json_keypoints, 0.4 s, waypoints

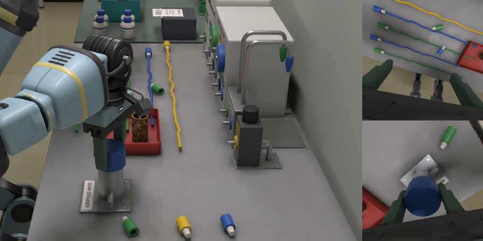R 352 -367 99, 0 -1 -100, -56 -83 0, 58. L 419 148 275, -1 1 -100, 0 -100 -1, 110. Camera 296 -1369 721, 17 86 -48, 98 -17 3
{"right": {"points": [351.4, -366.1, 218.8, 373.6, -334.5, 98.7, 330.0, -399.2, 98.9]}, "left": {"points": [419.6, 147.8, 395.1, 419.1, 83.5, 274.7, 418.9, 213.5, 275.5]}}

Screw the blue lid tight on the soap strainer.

{"right": {"points": [349.4, -364.7, 218.6, 384.4, -361.3, 98.9, 316.6, -369.2, 98.3]}, "left": {"points": [419.3, 148.2, 395.1, 418.8, 83.9, 274.7, 418.6, 213.9, 275.5]}}
